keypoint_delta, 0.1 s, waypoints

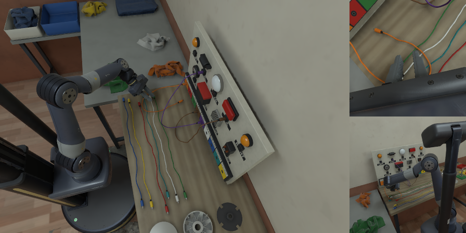R -95 838 625, 64 74 -23, -34 0 -94, 22. Base. Camera 925, 4 86 52, 100 -4 0

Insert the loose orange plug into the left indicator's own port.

R526495489502497541522497536 B500500500
